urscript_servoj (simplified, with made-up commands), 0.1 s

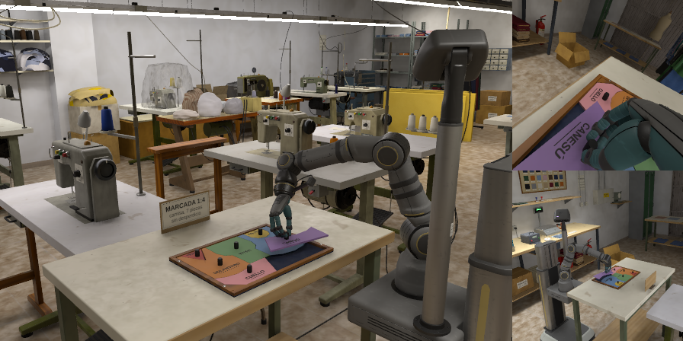R joints -45 15 -27 96 47 81 -77, 354 246 908, -35 -4 -94, 0 100 -4, 8, tips 11 28 105, 18 49 103, 3 48 102. Torso joints 391. Base. Camera -514 1194 1428, 70 -67 -25, -69 -72 -1
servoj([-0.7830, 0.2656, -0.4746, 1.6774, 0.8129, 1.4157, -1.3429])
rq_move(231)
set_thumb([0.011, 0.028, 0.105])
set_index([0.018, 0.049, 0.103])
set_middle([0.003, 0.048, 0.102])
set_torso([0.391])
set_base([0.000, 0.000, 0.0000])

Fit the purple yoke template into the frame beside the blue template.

servoj([-0.8027, 0.3102, -0.4245, 1.6620, 0.8061, 1.4555, -1.4337])
rq_move(255)
set_thumb([0.012, 0.038, 0.102])
set_index([0.017, 0.044, 0.102])
set_middle([0.004, 0.044, 0.100])
set_base([0.000, 0.000, 0.0001])
